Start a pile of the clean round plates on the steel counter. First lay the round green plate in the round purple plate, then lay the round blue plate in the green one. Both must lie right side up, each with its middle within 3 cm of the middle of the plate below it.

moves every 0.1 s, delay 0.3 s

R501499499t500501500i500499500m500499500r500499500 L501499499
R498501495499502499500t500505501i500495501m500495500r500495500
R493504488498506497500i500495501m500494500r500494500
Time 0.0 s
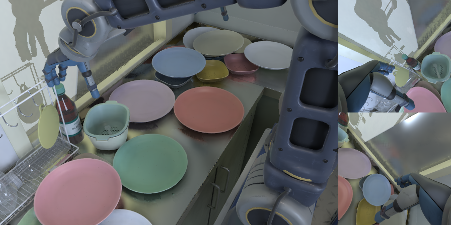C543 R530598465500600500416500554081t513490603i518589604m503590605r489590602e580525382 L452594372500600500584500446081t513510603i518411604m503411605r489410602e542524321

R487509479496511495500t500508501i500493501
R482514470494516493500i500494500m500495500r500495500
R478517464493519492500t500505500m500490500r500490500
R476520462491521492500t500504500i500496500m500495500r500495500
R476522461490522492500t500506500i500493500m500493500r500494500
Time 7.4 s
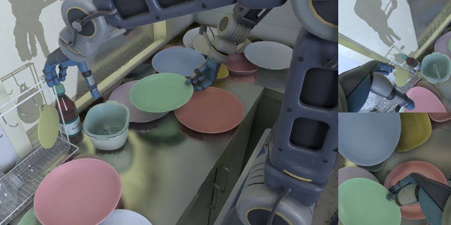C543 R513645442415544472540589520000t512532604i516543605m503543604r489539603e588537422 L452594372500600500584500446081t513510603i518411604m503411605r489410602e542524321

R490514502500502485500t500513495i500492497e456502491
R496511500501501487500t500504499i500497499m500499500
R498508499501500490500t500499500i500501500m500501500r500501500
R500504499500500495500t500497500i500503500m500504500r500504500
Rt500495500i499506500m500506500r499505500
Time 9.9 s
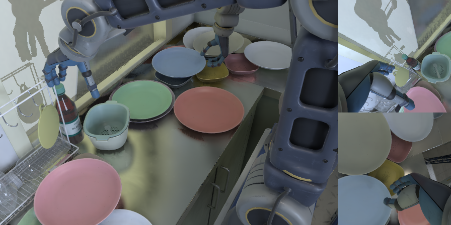C543 R533643477432571519568571480024t512521604i518558606m503558605r489558602e569534416 L452594372500600500584500446081t513510603i518411604m503411605r489410602e542524321

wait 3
R500499499
hold
R500499499
hold
hold
R499506501500500499500
R497513502501500499500t500501500i500499500m501499500r500497500
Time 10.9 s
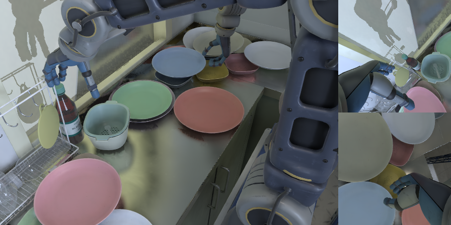C543 R534644479432571521567571479024t512521604i518558606m503558605r489558602e570536419 L452594372500600500584500446081t513510603i518411604m503411605r489410602e542524321

R495516503t501506499i500496499
R495515502t500505500i500495500m500496500r500496500
R494512502t500504500i500495500m500495500r500496500
R494509502t500503500i500496500r500496500
R496505501t500503500i500495500m500495500r500495500
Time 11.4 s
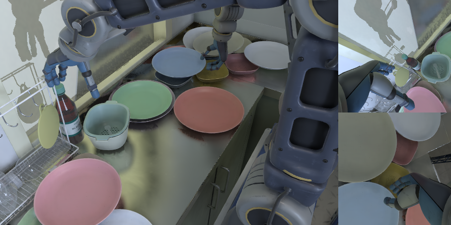C543 R532650481433571522568570480020t513524604i518556605m504557605r489556602e567538422 L452594372500600500584500446081t513510603i518411604m503411605r489410602e542524321

R499503500t500504500i500495500m500495500r500495500
R501502499i500495500m500495500r500495500
R502502499t500504500i500495500m500495500r500495500
Rt500504500i500494500m500495500r500495500
Rt500504500m500495500r500495500
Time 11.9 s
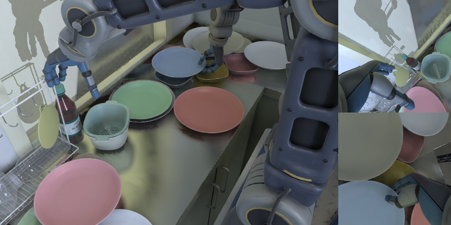C543 R530654481433571522568570480008t513529604i518548605m503549605r489549602e565540426 L452594372500600500584500446081t513510603i518411604m503411605r489410602e542524321

R501498499t500504500m500496500r500497500
R501497499501500501500t500504499i500496499m500499499r500495500
R502495497502500507500t501511496i499494497m500498498
R502492496503500514500t502517493i499491496m500496497r501497499
R502486494504500517500t502517493i499491496r501496498
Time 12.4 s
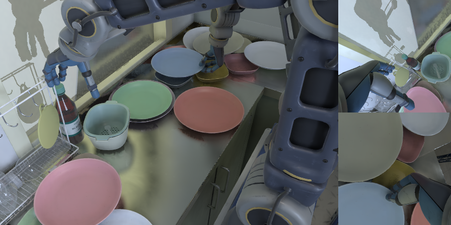C543 R531654481433571522568570480000t513531605i518543606m503544606r489543602e565541426 L452594372500600500584500446081t513510603i518411604m503411605r489410602e542524321

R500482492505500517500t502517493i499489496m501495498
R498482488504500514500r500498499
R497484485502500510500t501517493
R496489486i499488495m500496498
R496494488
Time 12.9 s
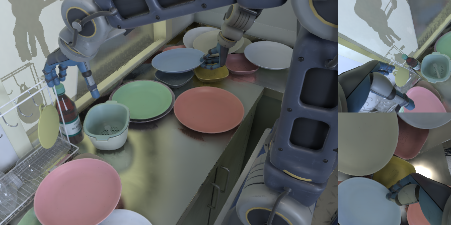C543 R530647478418550526548586485000t514533604i518544606m504544605r489539602e580538425 L452594372500600500584500446081t513510603i518411604m503411605r489410602e542524321

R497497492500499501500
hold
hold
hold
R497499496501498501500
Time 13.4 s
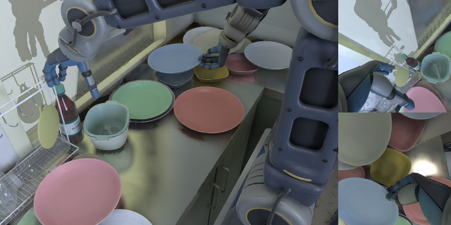C543 R528643473415545526543589486000t513532605i520542606m504543605r489540602e586536420 L452594372500600500584500446081t513510603i518411604m503411605r489410602e542524321

R493499490501495501500
R486499482501490501500e502501501
R480498476501485501500e500501502
R475499473501483501500e496502503
R473500471500482500500e492502505
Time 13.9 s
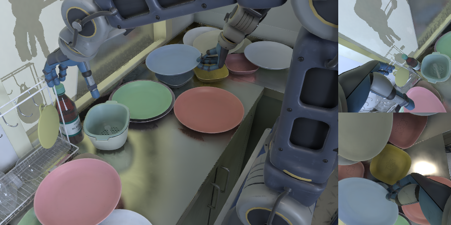C543 R526643470413544522543590489000t513532605i520542606m504543605r489540602e586536420 L452594372500600500584500446081t513510603i518411604m503411605r489410602e542524321

R471501471500482500500
R472502472500482500500i496488495m500498499
R473506473500485498500
R477510477501489495500
R485514485502494490500
